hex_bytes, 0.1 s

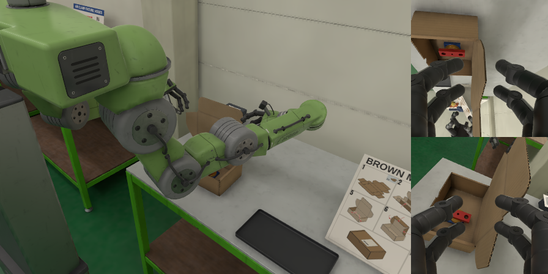R 140 561 926, -72 48 50, 40 -30 87, 37, tips 19 -27 147, 18 26 147, -18 27 147, -18 -27 147. L -107 611 1155, 56 76 -32, 53 -3 85, 37, tips 18 26 147, 18 -27 147, -18 -26 147, -18 26 146. Base. Camera 1614, 0 54 84, 100 0 0

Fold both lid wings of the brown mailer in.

83F8787D07A98C391DB47800800800800800800800800800800800800800800800800800800B64800800800800800800800800800800800800800800800
